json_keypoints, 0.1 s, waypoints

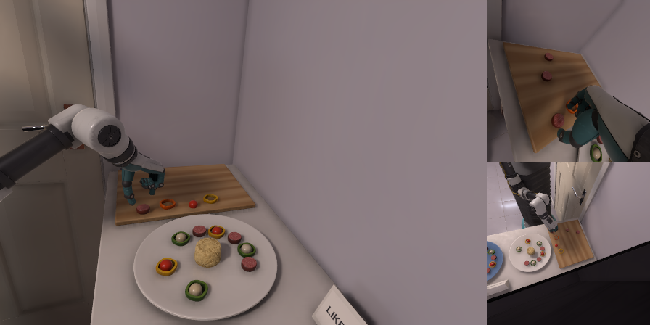R 490 -229 63, 0 0 -100, 99 13 0, 29, tips 15 16 124, 15 77 125, 6 44 74, -10 40 66, -21 39 60. Base. Camera 157 -765 432, 75 53 -39, 61 -79 11
{"arm": {"points": [490.7, -229.0, 182.6, 465.9, -232.0, 62.6, 515.0, -225.8, 62.6], "thumb": [14.6, 16.0, 124.1], "index": [15.0, 77.1, 125.3], "middle": [6.4, 43.7, 74.3], "ring": [-9.7, 40.3, 66.2], "little": [-21.5, 39.0, 59.9]}, "base": [0.0, 0.0, 0.000]}

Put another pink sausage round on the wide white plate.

{"arm": {"points": [490.3, -228.9, 176.1, 465.4, -231.8, 56.1, 514.7, -226.0, 56.0], "thumb": [14.7, 16.6, 124.1], "index": [15.0, 77.2, 125.3], "middle": [6.5, 43.7, 73.8], "little": [-21.4, 38.8, 59.2]}, "base": [0.5, -0.2, 0.000]}
